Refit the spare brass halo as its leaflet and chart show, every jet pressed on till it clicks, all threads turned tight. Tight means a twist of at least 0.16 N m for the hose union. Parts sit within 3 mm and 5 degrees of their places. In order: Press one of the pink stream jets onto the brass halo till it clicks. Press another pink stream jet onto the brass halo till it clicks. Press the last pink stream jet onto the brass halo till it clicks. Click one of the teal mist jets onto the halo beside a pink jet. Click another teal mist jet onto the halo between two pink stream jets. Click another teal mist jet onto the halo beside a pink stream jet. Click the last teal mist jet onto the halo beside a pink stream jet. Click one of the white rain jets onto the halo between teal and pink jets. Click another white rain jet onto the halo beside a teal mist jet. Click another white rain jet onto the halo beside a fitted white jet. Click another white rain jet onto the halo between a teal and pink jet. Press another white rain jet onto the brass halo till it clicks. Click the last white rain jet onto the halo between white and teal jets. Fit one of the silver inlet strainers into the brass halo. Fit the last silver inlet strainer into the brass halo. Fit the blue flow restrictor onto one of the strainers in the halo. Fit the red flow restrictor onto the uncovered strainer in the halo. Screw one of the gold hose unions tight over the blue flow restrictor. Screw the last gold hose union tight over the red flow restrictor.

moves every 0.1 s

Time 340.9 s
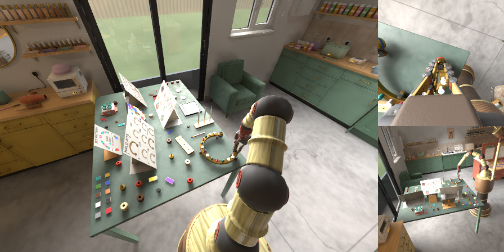C546 R588717391500600500569500428015e563570325

hold
hold
hold
hold
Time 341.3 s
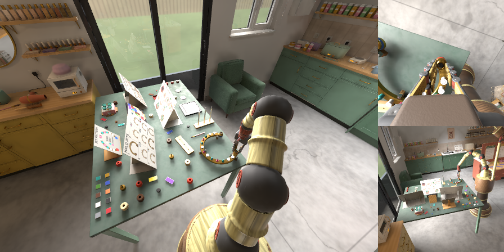C546 R588717391500600500569500428027e563570325

hold
R500497498
R500487498
R499475498
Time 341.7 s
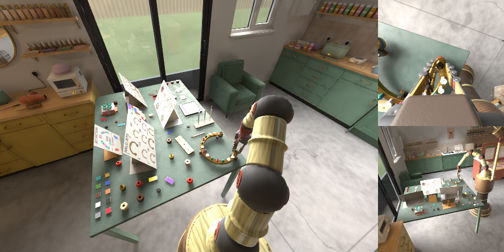C546 R588716391500600500569500428027e563569324

R495461497500499500500
R487458494500497500500
R472470489500493500500
R457486484500489500500
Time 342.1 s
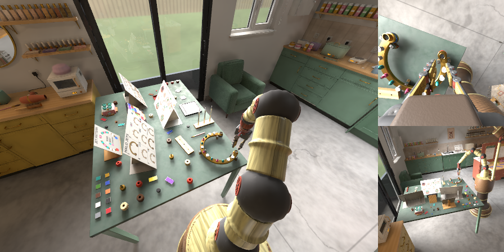C546 R584702390500600501571501430027e557560317

R448496482499487500500
R447497482499487500500
R448496481500487500500
R448496480500487501500
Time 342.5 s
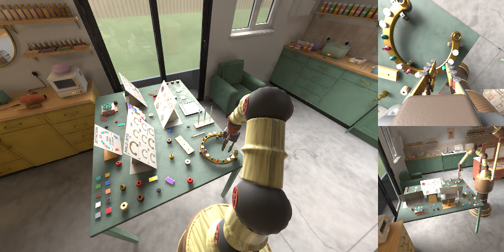C546 R564701383501600500583499444027e547555311

R448496480500487501500
R448497481500487501500
R448497482500487501500
R448497482500487501500
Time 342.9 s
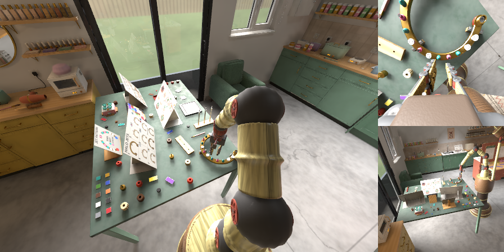C546 R540700375501600501593500463027e537551306

R448496481499487501500
R448496481499487501500
R448497481500487501500
R448497481500487501500
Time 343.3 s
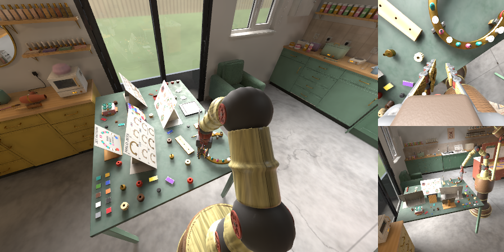C546 R521699368501600500598499479027e528549301

R448497481500487501500
R450497482500487501500
R457497485499489501500
R466497488499491502500
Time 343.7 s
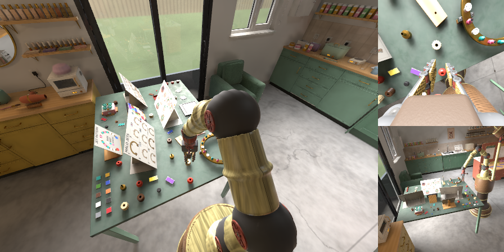C546 R498698361501600500600499499027e521548297

R478498492500494502500
R489498495
R496499498500499501500
hold
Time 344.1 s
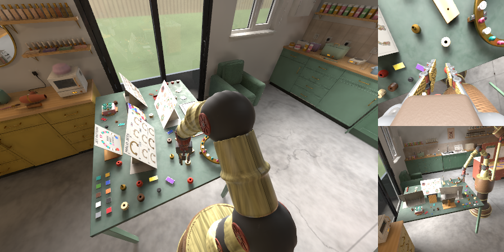C546 R491697358500600501600500504027e518548296

R501499500
hold
hold
hold
R502499499
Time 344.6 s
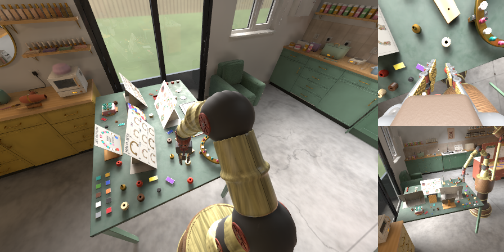C546 R491698358500600500600500505027e518548296

R503499500
hold
hold
hold
B500501500
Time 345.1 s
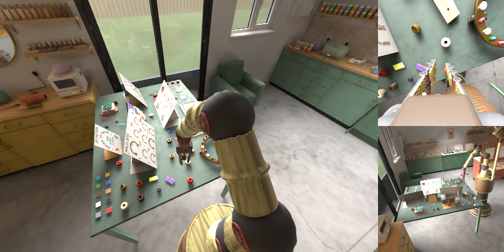C546 R492698358500600500600500505027e518548296

B499504500
B497510500
B495516500
B494521500
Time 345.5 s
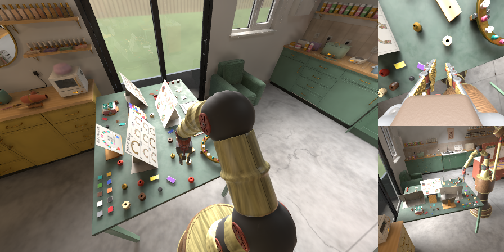C546 R491698358500600500600500505027e518548295

B492526500
B491531501
B489536501
B488541501
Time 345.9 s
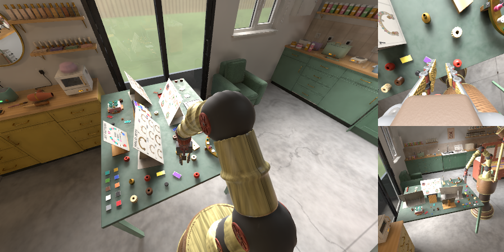C546 R491698358500600500600500505027e518548296

B487545500
B486548500
B485551500
B484554501
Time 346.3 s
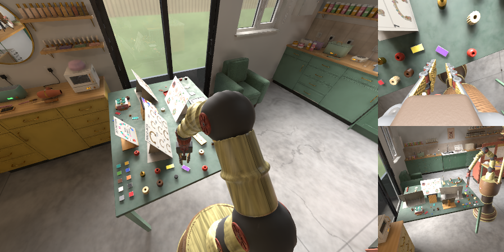C546 R491698358500600500600500505027e518548296

B483556501
B483558501
B483559501
B482560501
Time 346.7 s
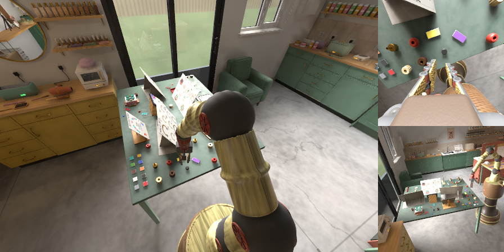C546 R491698358500600500600500505027e518548296

B482559500
B483559500
B483558501
B483556501
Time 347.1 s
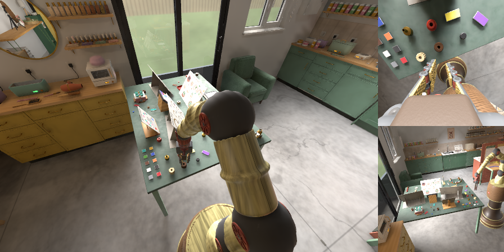C546 R492698359500600500600500505027e518548296

B484553501
B485551500
B486548500
B487544501
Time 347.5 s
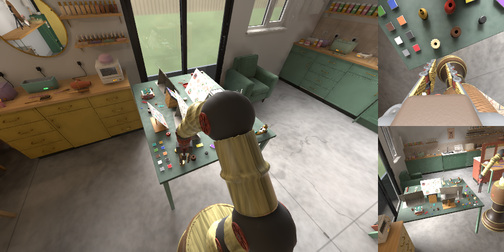C546 R492698359500600500600500505027e519548297

B488540501
B490536500
B491531500
B492526500
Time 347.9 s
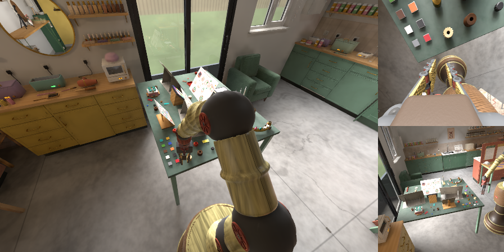C546 R492698359500600501600500505027e518548296

B494520500
B496515500
B497509501
B499504500
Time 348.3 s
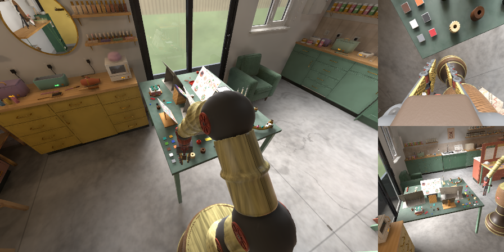C546 R492698359500600500600500505027e519548297

B500503498
B501506495
B502510492
B503515488
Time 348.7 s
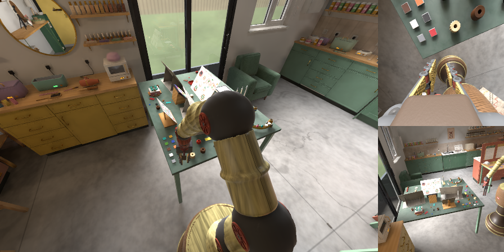C546 R491698358500600500600500505027e517548296

B504520485
B505524481
B506528478
B507532475
